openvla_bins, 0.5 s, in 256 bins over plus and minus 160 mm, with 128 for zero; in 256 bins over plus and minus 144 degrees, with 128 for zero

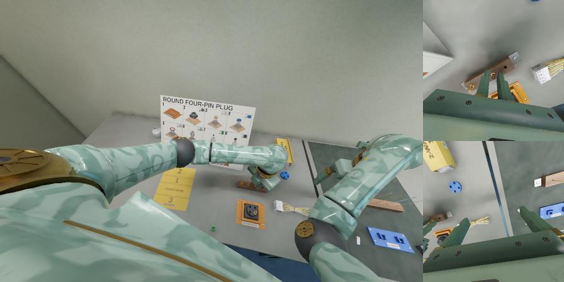R 439 156 499, -1 64 77, 97 19 -15, 110. L 192 186 600, -1 64 77, 55 64 -53, 17. Base. Head 28 50. Camera 620, 0 -64 -77

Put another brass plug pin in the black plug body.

128 128 128 128 128 128 255 128 129 128 128 128 128 0 128 128 128 128 128
